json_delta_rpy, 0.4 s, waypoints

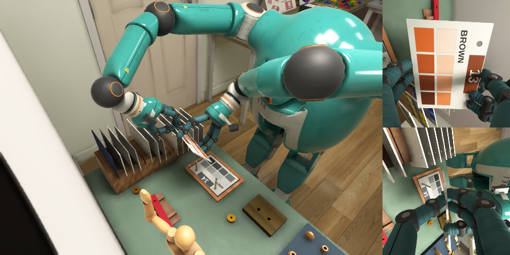R 450 -140 990, -65 11 -75, -74 13 66, 0, tips 0 -7 145, 12 6 146, -12 7 146. L 419 -86 950, 79 -12 -60, 59 -9 80, 102, tips 0 61 146, 12 -58 147, -12 -57 147. Base. Camera 728 307 1472, -45 -58 -68, -78 62 -1

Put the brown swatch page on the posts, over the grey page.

{"right": {"position": {"x": 2.5, "y": -1.4, "z": 3.1}, "grip": 0.04, "thumb": {"thumb_x": 0.0, "thumb_y": -4.3, "thumb_z": 0.6}, "index": {"index_x": 0.0, "index_y": 3.9, "index_z": 0.6}, "middle": {"middle_x": 0.0, "middle_y": 3.9, "middle_z": 0.5}}, "left": {"position": {"x": -0.3, "y": 1.1, "z": -1.1}, "grip": 0.68, "thumb": {"thumb_x": 0.0, "thumb_y": -5.9, "thumb_z": 1.3}, "index": {"index_x": 0.0, "index_y": 5.6, "index_z": 0.5}, "middle": {"middle_x": 0.0, "middle_y": 5.6, "middle_z": 0.5}}}
